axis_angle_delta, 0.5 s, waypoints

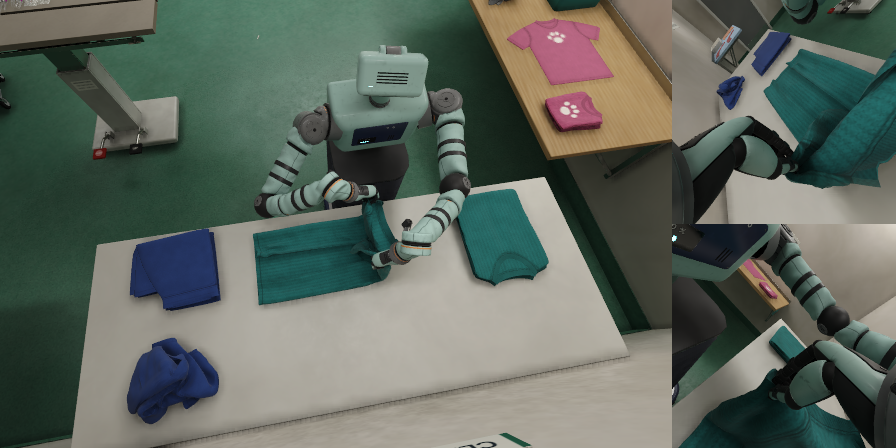R 348 -76 190, 0 21 -98, -1 98 21, 1, tips 12 29 105, 17 41 105, 4 43 107. L 574 -79 191, 0 21 -98, -6 98 21, 0, tips 13 -33 105, 17 -47 105, 4 -44 105. Base. Camera 800 -266 1147, -37 6 -93, 16 99 0

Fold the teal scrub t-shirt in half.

right position: 0.1 -0.1 0.1; rotation: 0.40 0.91 -0.13 0.2; gripper: 0.0; thumb: 0.7 4.1 -2.5; index: -0.2 -2.3 -1.4; middle: 0.1 -1.6 -1.0
left position: 0.1 0.0 0.1; rotation: 0.09 -1.00 -0.01 0.4; thumb: 0.6 -4.0 -2.7; index: 0.0 2.4 -1.3; middle: 0.0 1.3 -0.7
base: 0.0 0.0 0.0
